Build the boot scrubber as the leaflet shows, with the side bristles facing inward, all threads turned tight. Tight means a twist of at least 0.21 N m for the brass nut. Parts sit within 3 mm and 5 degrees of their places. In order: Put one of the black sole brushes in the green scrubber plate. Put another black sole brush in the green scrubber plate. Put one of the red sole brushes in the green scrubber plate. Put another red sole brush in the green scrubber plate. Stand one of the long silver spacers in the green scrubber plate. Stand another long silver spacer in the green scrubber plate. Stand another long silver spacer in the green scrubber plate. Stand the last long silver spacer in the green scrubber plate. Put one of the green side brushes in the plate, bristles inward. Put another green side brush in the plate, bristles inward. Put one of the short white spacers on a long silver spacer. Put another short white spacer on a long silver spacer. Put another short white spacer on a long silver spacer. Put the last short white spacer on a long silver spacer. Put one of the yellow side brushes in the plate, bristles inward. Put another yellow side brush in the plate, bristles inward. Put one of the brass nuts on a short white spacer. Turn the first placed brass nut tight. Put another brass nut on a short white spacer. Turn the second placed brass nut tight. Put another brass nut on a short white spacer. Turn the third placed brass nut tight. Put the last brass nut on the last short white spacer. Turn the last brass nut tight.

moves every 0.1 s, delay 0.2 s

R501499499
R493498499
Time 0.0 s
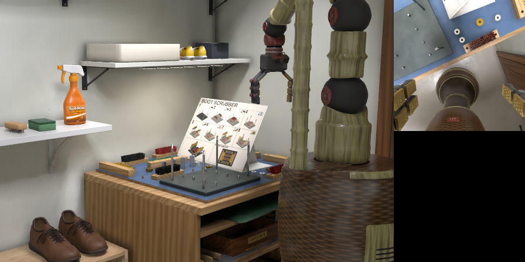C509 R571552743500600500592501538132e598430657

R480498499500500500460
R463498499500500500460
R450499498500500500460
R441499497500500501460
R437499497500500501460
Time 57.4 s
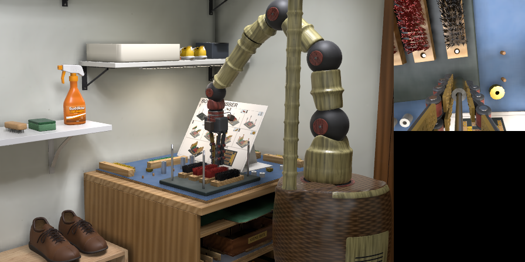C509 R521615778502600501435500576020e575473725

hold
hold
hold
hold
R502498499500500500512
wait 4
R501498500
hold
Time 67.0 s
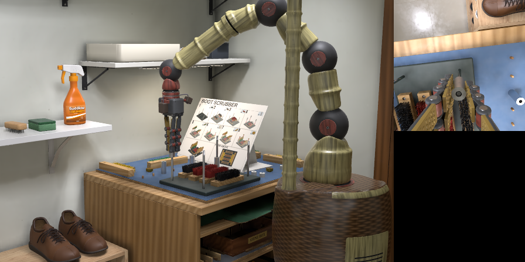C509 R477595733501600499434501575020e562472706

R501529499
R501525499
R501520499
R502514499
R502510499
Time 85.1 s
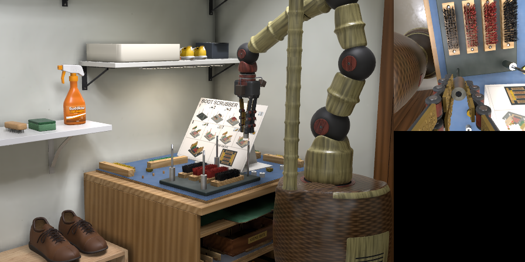C509 R548576747500600500434500575020e617458686

hold
hold
R505502504500500500500
R507506508499500499500
R506508508
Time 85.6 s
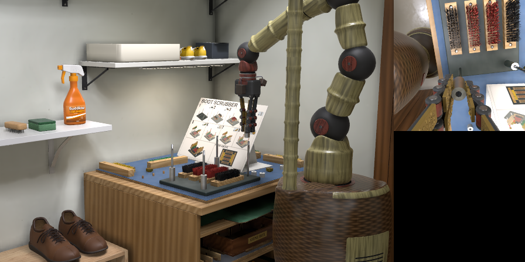C509 R548576747500600500434500575020e617458686

R503508504
R502508500
R502508498
R502507498
R502507499
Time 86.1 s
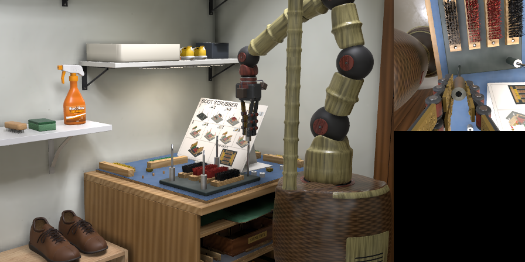C509 R549581750501600499434502575020e614459688

R502507500
R501506500
R501503500
hold
R502499499
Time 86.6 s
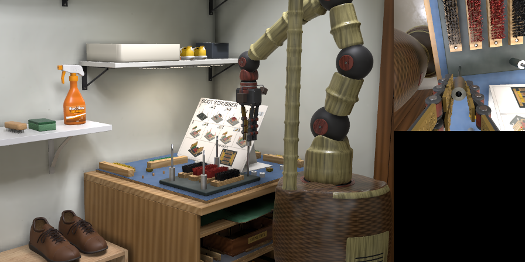C509 R549585750501600499434502575020e612459690

hold
hold
R501505500
R501513499
R501523499
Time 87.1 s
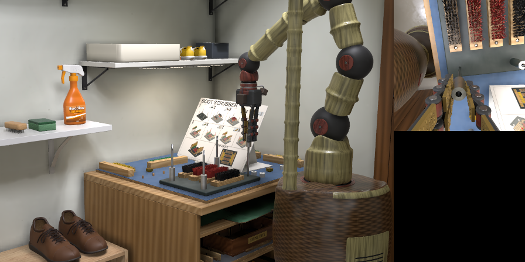C509 R550585750501600499434501575020e612459690

R501527499
R502531499
R502531499
R502531499
R502530499
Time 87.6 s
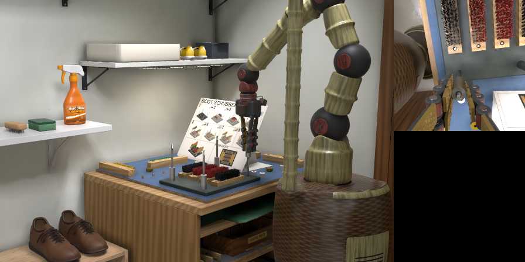C509 R549599750501600499434502575020e605461697

R502526499
R501521499
R501514499
R501509499
R502504499
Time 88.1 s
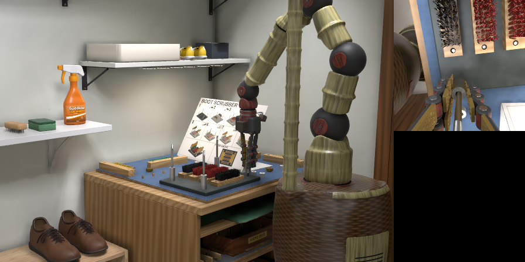C509 R550613750501600499434502575020e598464704

hold
hold
R501499499500500500512
hold
hold
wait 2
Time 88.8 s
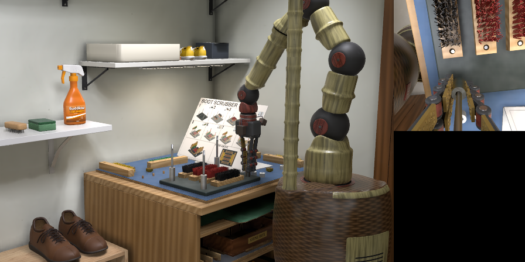C509 R550615750501600499434501575020e597465705

hold
hold
hold
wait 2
R501485499
R501470500
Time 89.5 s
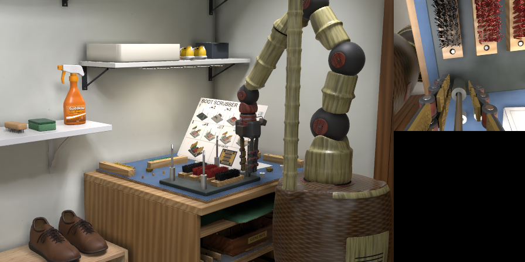C509 R550615750501600499434501575032e597465705

R501452500
R502442500
R502435503500501500500
R502435508500502500500
R506445524499506501500
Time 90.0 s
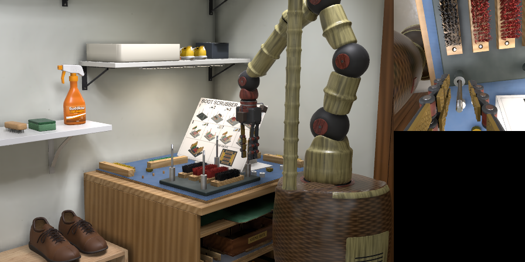C509 R550592750501600500434501576032e610460692

R511456540499510501500
R515463552499513501500
R515465554500514502540
R516465554501514502540
R516466553501514502540
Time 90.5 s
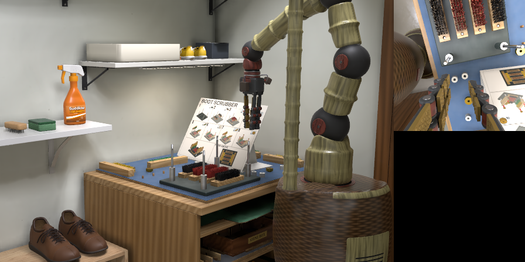C509 R555570769497600498448500585032e611458692

R516467553500514501540
R516469555500514501540
R518473557499515501536
R519478558498516501500
R521488558496516500500
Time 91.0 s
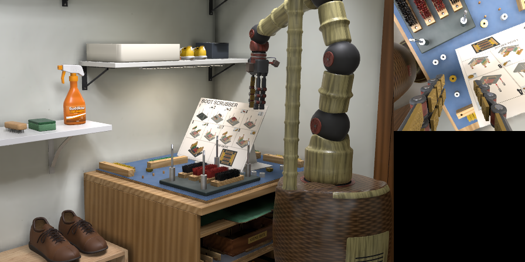C509 R561555793494600499467499594058e606457704

R521496558496516499500
R521508557496516498500
R518516556496517498500
R511528550498519497500
R503538545500520497500
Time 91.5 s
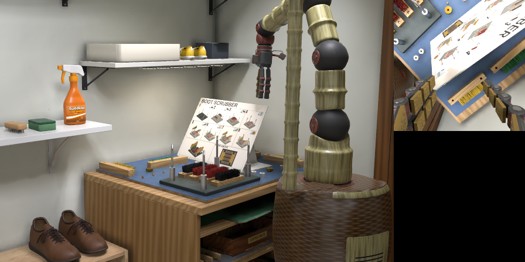C509 R571553822494600492494507600081e602464731

R495545537502520497500
R491549532503520497500
R488551529503520497500
R486552529503520497500
R486552529504520497500
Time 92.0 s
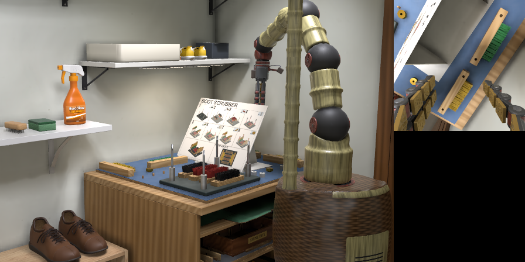C509 R570576844496600493532508595081e597476751

R486552529504520498500
R487550527504520498500
R488547525503518499500
R490541520503515499500
R492534515503511499500
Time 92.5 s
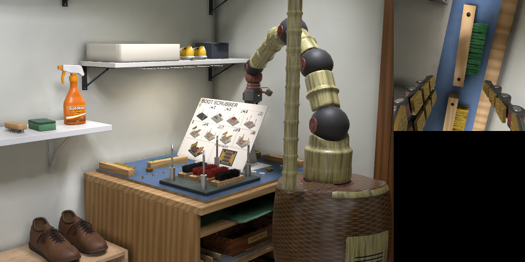C509 R564599858500600497560503580081e590491767

R495525509503507500500
R498518503
R500508501
R501502499500501500500
hold
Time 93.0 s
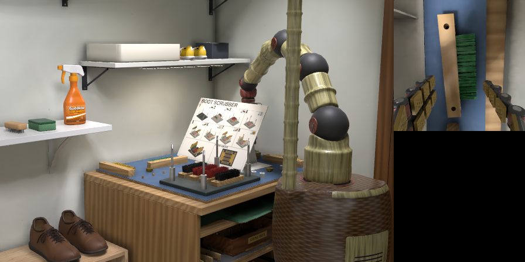C509 R561613864500600500570500571081e588498772

R500500499
hold
R500502501501499500500
R499506504501497500500
R498512504
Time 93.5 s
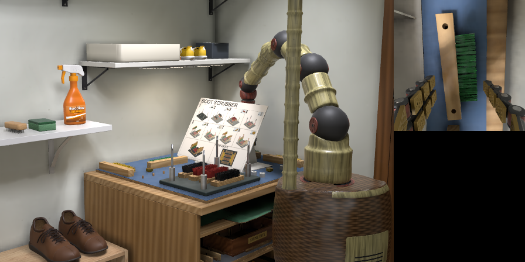C509 R561614864500600500571500571081e588499773

R499517503500498500500
R500516500
R501511498
R501504498501500501472
R501501499
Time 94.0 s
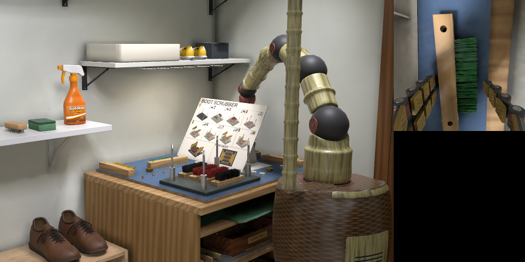C509 R560621866501600500568500573081e587503776

R501500499
hold
hold
hold
hold
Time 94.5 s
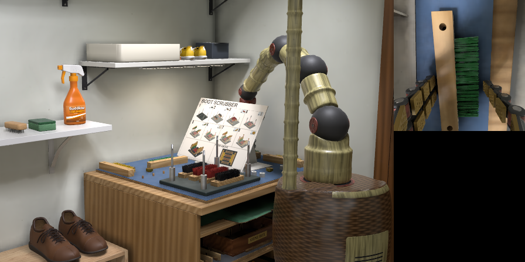C509 R560623866500600501568500573077e587503776

hold
hold
R501486499
R501471498
R502453494500501500500
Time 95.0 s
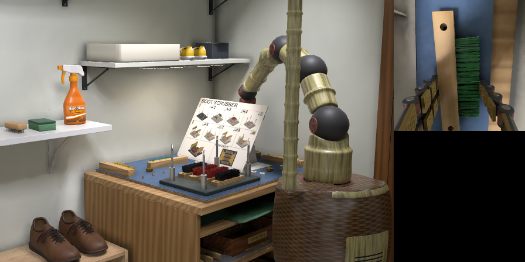C509 R560623865500600501568500573062e587503775

R503444487500502501500
R505438482500503501500
R506438478499503501500
R506439476498503501500
R505439475498503502500
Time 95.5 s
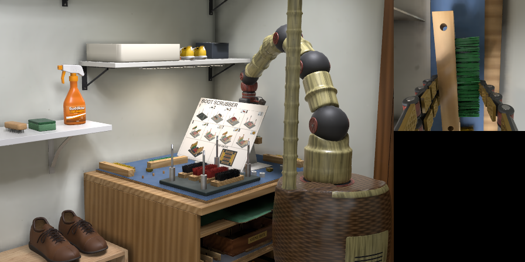C509 R561598860499600501570500571062e591488764

R506439475498503502500
R506439474498503501500
R504440471498503501500
R499443467499503501500
R492450460499502500500
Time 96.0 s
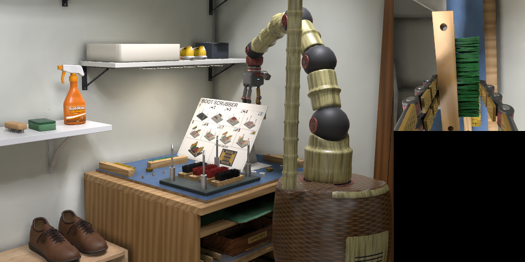C509 R564569848496600500574503568062e595473748

R485459453498501500500
R477473447498501499500
R473486444499500499500
R470499443
R470506443499499499500
